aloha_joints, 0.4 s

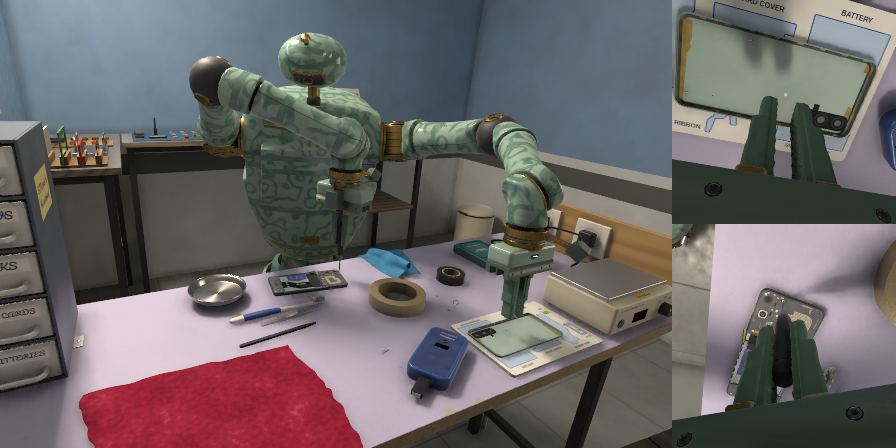R joints 139 -2 -113 94 -83 80 101, 475 59 92, 1 -1 -100, 65 76 0, 11. L joints 126 35 -124 61 -94 86 17, 695 342 53, 8 1 -100, 39 -92 2, 12. Torso joints 139. Base. Camera 1282 -34 419, -94 9 -34, 8 100 5
[2.199, 0.619, -2.156, 1.059, -1.634, 1.506, 0.299, 0.11, 2.427, -0.028, -1.974, 1.641, -1.449, 1.395, 1.767, 0.10, 0.139, 0.000, 0.000, 0.000]

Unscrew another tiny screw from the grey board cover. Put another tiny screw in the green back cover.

[2.198, 0.618, -2.156, 1.057, -1.633, 1.506, 0.298, 0.11, 2.423, -0.028, -1.978, 1.643, -1.452, 1.389, 1.771, 0.00, 0.139, 0.000, 0.000, 0.000]
